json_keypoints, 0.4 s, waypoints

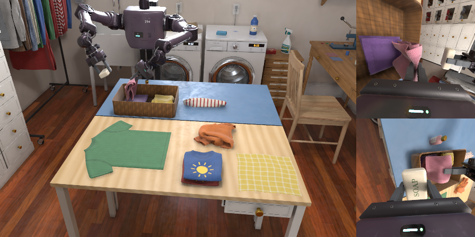R 635 -136 195, 0 47 -88, -1 88 47, 56. L 636 31 158, 0 -76 -65, 1 -65 76, 9. Base. Camera 2240 458 870, -85 -8 -51, -10 99 0
{"right": {"points": [634.9, -192.3, 300.8, 635.3, -169.7, 177.0, 634.9, -102.8, 212.3]}, "left": {"points": [636.2, 121.7, 235.9, 636.3, 21.1, 168.9, 636.2, 40.1, 146.7]}, "base": [0.0, 0.0, 0.000]}

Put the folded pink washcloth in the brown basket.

{"right": {"points": [634.8, -192.3, 301.2, 635.1, -167.9, 178.3, 634.7, -104.5, 211.8]}, "left": {"points": [636.7, 201.3, 201.4, 636.1, 136.4, 99.6, 635.9, 160.7, 87.7]}, "base": [0.1, 0.0, 0.000]}
